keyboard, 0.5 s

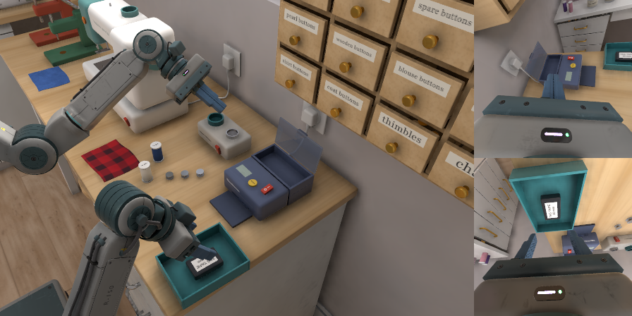R -76 626 433, 46 84 30, -55 0 84, 68. L -42 525 736, 76 52 -39, -61 37 -70, 0. Camera 729, 0 68 73, 100 0 0

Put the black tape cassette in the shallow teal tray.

R> a1 r40 s1 i3 l5 L> z5
